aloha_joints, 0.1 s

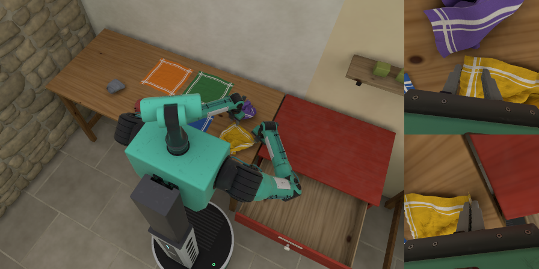R joints 30 26 -49 80 48 -74 52, 587 -158 830, 7 24 -97, -29 -93 -25, 2. L joints 43 0 -51 54 32 -84 20, 648 14 842, 0 -1 -100, -32 -95 1, 37. Torso joints 831. Base. Camera -332 -339 2385, 44 27 -85, 47 -88 -4
[0.744, 0.006, -0.886, 0.934, 0.565, -1.464, 0.348, 0.34, 0.526, 0.458, -0.848, 1.401, 0.840, -1.284, 0.902, 0.02, 0.831, 0.000, 0.000, 0.000]

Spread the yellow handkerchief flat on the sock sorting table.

[0.747, -0.016, -0.887, 0.894, 0.556, -1.444, 0.362, 0.34, 0.478, 0.486, -0.791, 1.409, 0.932, -1.189, 0.817, 0.00, 0.831, 0.000, 0.000, 0.000]
